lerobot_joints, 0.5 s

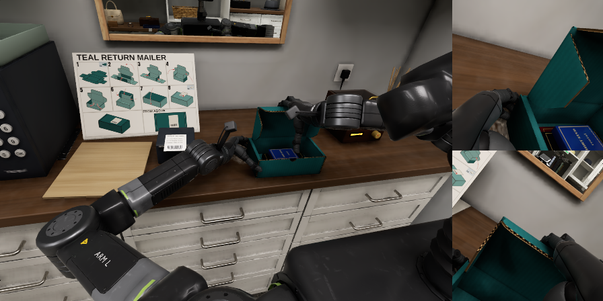R joints 108 36 -85 119 45 -87 86, 538 -84 138, 37 5 -93, 93 -5 37, 96, tips 15 -36 106, 21 130 107, 4 130 108, -13 131 105, -31 125 83. L joints 73 43 -70 106 63 -31 84, 546 5 44, -5 -87 -50, -100 5 0, 96, tips 13 21 118, 22 -118 117, 4 -117 119, -12 -111 119, -28 -108 99. Torso joints 215. Base. Camera -16 251 485, 79 -21 -58, -22 -97 6
{"right_j1.pos": 107.8, "right_j2.pos": 36.3, "right_j3.pos": -84.8, "right_j4.pos": 119.0, "right_j5.pos": 45.1, "right_j6.pos": -87.0, "right_j7.pos": 85.9, "right_grip.pos": 100, "right_thumb_x.pos": 15.4, "right_thumb_y.pos": -36.2, "right_thumb_z.pos": 106.4, "right_index_x.pos": 20.8, "right_index_y.pos": 130.0, "right_index_z.pos": 107.0, "right_middle_x.pos": 3.8, "right_middle_y.pos": 130.4, "right_middle_z.pos": 107.9, "right_ring_x.pos": -12.6, "right_ring_y.pos": 130.9, "right_ring_z.pos": 104.7, "right_little_x.pos": -30.6, "right_little_y.pos": 125.0, "right_little_z.pos": 83.5, "left_j1.pos": 73.4, "left_j2.pos": 43.1, "left_j3.pos": -70.5, "left_j4.pos": 105.8, "left_j5.pos": 62.8, "left_j6.pos": -31.4, "left_j7.pos": 83.8, "left_grip.pos": 100, "left_thumb_x.pos": 13.2, "left_thumb_y.pos": 20.6, "left_thumb_z.pos": 118.0, "left_index_x.pos": 21.7, "left_index_y.pos": -118.2, "left_index_z.pos": 116.7, "left_middle_x.pos": 4.0, "left_middle_y.pos": -116.7, "left_middle_z.pos": 118.9, "left_ring_x.pos": -12.0, "left_ring_y.pos": -111.0, "left_ring_z.pos": 119.4, "left_little_x.pos": -27.8, "left_little_y.pos": -108.4, "left_little_z.pos": 99.2, "t1.pos": 215.3, "forward.pos": 0.0, "left.pos": 0.0, "turn_left.pos": 0.0}

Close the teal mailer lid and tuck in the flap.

{"right_j1.pos": 108.3, "right_j2.pos": 36.4, "right_j3.pos": -82.7, "right_j4.pos": 125.9, "right_j5.pos": 54.1, "right_j6.pos": -93.6, "right_j7.pos": 90.5, "right_grip.pos": 100, "right_thumb_x.pos": 15.3, "right_thumb_y.pos": -36.5, "right_thumb_z.pos": 106.3, "right_index_x.pos": 20.8, "right_index_y.pos": 129.2, "right_index_z.pos": 107.6, "right_middle_x.pos": 3.8, "right_middle_y.pos": 130.4, "right_middle_z.pos": 107.7, "right_ring_x.pos": -12.6, "right_ring_y.pos": 130.9, "right_ring_z.pos": 104.6, "right_little_x.pos": -30.7, "right_little_y.pos": 125.4, "right_little_z.pos": 82.9, "left_j1.pos": 73.7, "left_j2.pos": 43.1, "left_j3.pos": -70.5, "left_j4.pos": 105.7, "left_j5.pos": 63.3, "left_j6.pos": -31.5, "left_j7.pos": 83.5, "left_grip.pos": 100, "left_thumb_x.pos": 13.2, "left_thumb_y.pos": 12.6, "left_thumb_z.pos": 121.0, "left_index_x.pos": 21.4, "left_index_y.pos": -110.1, "left_index_z.pos": 120.4, "left_middle_x.pos": 3.7, "left_middle_y.pos": -112.2, "left_middle_z.pos": 120.1, "left_ring_x.pos": -11.6, "left_ring_y.pos": -109.9, "left_ring_z.pos": 119.8, "left_little_x.pos": -27.8, "left_little_y.pos": -108.5, "left_little_z.pos": 99.2, "t1.pos": 214.0, "forward.pos": 0.0, "left.pos": 0.0, "turn_left.pos": 0.0}
